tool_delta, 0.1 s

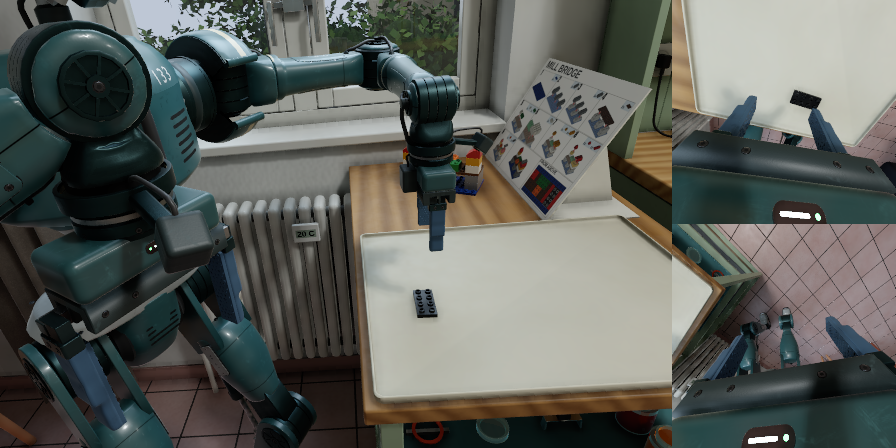R -148 239 253, 0 100 0, -53 0 -85, 110. L 122 351 611, 0 100 1, 4 1 -100, 73. Base. Camera 1315, -4 47 88, 100 9 0

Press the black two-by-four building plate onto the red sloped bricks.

R500500500 L485540519499500508500 B500500500
